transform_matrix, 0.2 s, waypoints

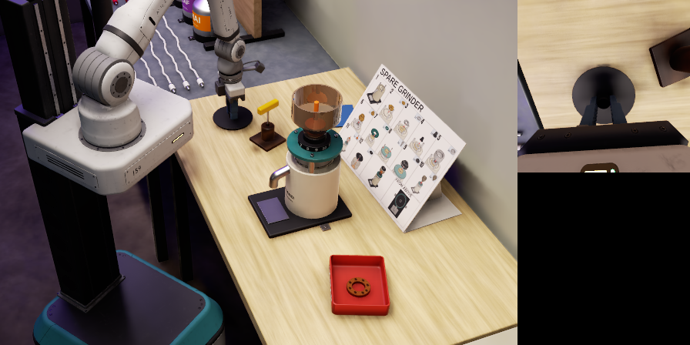R 92 450 28, 0 1 -100, 82 -57 0, 22. Base. Camera 1201 -1017 1343, -43 63 -64, 82 57 0
matrix: 0.567 0.824 0.003 0.092 0.823 -0.567 0.006 0.450 0.006 -0.001 -1.000 0.028; gripper: 0.022
base: 0.000 0.000 0.000

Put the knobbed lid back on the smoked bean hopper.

matrix: 0.564 0.826 0.002 0.092 0.826 -0.564 0.005 0.450 0.005 -0.001 -1.000 0.048; gripper: 0.018
